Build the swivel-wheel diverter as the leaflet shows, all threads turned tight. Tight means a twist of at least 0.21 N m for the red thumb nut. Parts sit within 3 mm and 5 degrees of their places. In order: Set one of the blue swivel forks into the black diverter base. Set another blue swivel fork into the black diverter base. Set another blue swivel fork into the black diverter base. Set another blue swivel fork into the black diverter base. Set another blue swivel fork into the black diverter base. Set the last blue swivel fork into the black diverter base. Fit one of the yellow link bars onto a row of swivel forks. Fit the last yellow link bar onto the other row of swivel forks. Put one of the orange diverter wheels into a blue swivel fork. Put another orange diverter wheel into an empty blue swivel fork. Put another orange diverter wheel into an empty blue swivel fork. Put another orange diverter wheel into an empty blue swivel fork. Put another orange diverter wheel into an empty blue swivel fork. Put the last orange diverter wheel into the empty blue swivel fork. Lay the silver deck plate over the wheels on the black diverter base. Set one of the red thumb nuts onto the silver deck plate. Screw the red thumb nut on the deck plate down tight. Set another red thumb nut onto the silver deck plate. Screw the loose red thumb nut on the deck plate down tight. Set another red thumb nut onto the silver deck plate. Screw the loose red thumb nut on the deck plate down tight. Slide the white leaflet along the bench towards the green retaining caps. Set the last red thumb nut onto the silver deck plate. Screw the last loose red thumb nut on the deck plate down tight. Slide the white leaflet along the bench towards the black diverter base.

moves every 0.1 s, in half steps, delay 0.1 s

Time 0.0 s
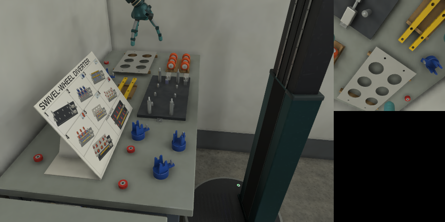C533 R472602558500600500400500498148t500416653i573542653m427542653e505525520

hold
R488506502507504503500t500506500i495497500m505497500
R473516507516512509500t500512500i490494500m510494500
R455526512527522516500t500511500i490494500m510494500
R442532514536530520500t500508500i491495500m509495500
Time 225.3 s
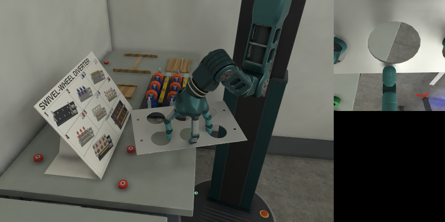C533 R519628399503599486594493467084t500433652i569540652m495503649e573603443

R496500499 B500500438
B500500430
B501500425
B500500424
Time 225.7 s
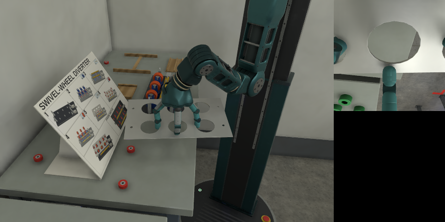C533 R508629411501599486587493451084t500433652i569540652m495503649e569603446

B500500426
B500500431
B500500438
B500500449
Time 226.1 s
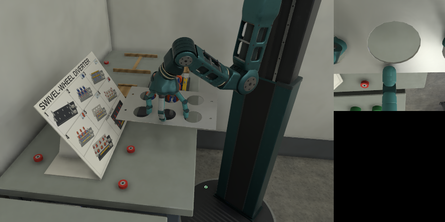C533 R498629429498599486574492433084t500433652i569540652m495503649e565603449

B500500463
B500500477
R502498498
hold
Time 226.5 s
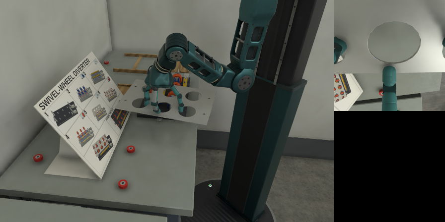C533 R494629440496599486566492425084t500433652i569540652m495503649e563603452

R502498498
hold
hold
hold
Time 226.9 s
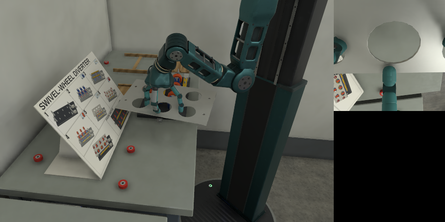C533 R495629439496599487566493425084t500433652i569540652m495503649e563603452

R496496525502508500500
R491496552504518499500
R487496575504528501500
R486496584504534501500
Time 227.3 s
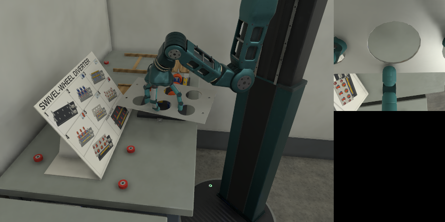C533 R494629444495599487561493421084t500433652i569540652m495503649e563603452

R486496584504538501500
R485496580504538501500
R487496575504538501500
R488496571504538501500
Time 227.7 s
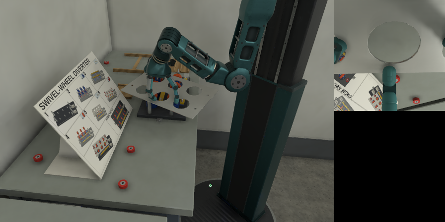C533 R490628462490599490538494408084t500433652i569540652m495503649e560602453

R489496569502538502500
R487496567503538504500
R489496567503538504500
R489496567502538502500
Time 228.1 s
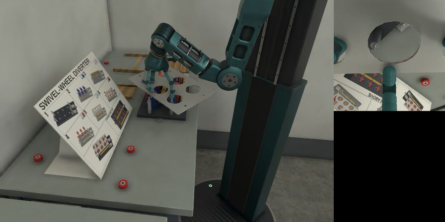C533 R488628477486599493511495401084t500433652i569540652m495503649e555602455

R489496567500538502500
R487496567501538504500
R487496569501538504500
R488496571499538504500
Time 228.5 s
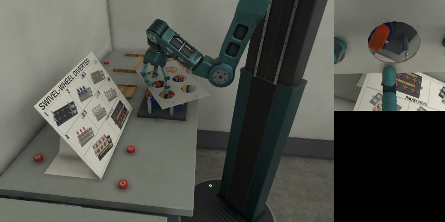C533 R485628491481598498484494402084t500433652i569540652m495503649e549600459

R488494575499538504500
R487496577497536505500
R486498582497536505500
R486502582497534505500
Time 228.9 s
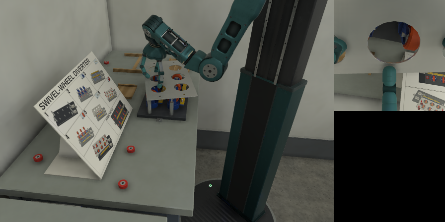C533 R482627507476597501458491410084t500433652i569540652m495503649e542598466

R490518559498526502500
R495530531500516500500
R500524510500508500500
hold
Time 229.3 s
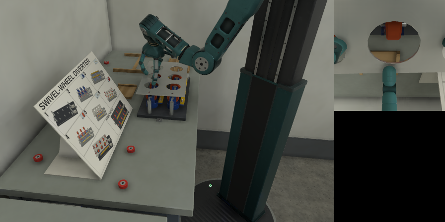C533 R480632520474596504442487420084t500433652i569540652m496503649e538595472

hold
hold
R504508497499500496500
R505518495497500496500
